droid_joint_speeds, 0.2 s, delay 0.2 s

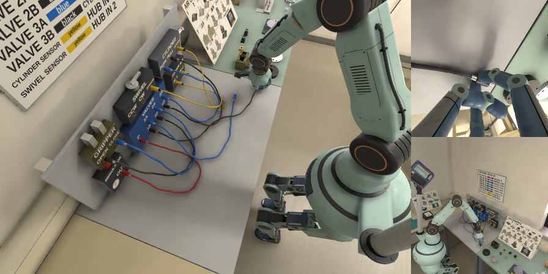R joints 34 29 113 -30 25 95, 329 -334 13, -7 -32 -94, -18 -93 33, 18, tips 0 29 102, 9 2 142, -14 0 143. Torso joints 216. Base. Camera 312 435 787, 17 -49 -86, -94 -34 1

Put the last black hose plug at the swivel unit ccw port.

[-0.05, -0.33, 0.04, 0.23, 0.22, -0.38, 0.98, 0.000, 0.000, 0.000, 0.000, 0.000, 0.000, 0.000, 0.000, 0.000, 0.000, 0.000, 0.000, 0.00]
